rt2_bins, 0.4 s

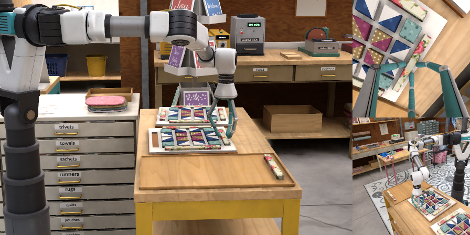R 594 -467 28, 0 0 -100, 67 -74 0, 31, tips 0 -24 200, 17 12 200, -18 12 199. Base. Camera -1029 -1544 605, 75 61 -25, 63 -78 -1

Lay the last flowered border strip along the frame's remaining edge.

0 128 128 138 128 128 128 201 128 127 128 130 129 128 126 129 128 128 128 128
